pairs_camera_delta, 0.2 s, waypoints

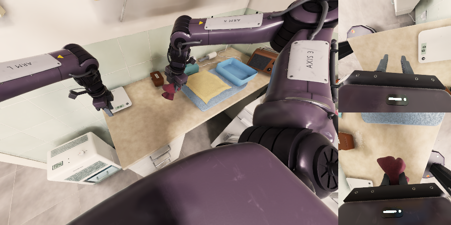R 23 -127 612, -9 50 86, 64 69 -33, 17. L -302 -8 582, 0 61 80, -28 -76 58, 36. Base. Camera 1492, 0 -57 -82

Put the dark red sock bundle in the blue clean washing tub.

R: position x=+46 y=-30 z=+26 rotation rx=+1.4 ry=+0.9 rz=+3.1 grip=-8 | L: position x=+20 y=-19 z=+17 rotation rx=-0.1 ry=-7.5 rz=-10.6 | base forward=+0 left=+0 turn_left=+0.0
